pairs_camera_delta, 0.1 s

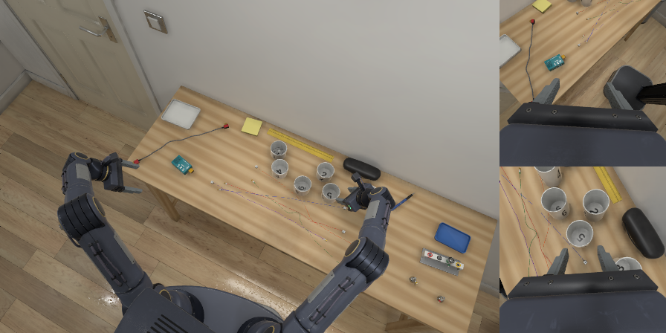R 364 110 1471, -30 0 95, 77 -60 24, 56. L -407 43 1388, 63 20 75, 23 88 -42, 88. Camera 1502, -4 -42 -91

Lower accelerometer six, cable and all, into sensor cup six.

R: position x=+17 y=+12 z=+1 rotation rx=-1.0 ry=-3.1 rz=-7.9 grip=-30 | L: position x=+0 y=+0 z=+0
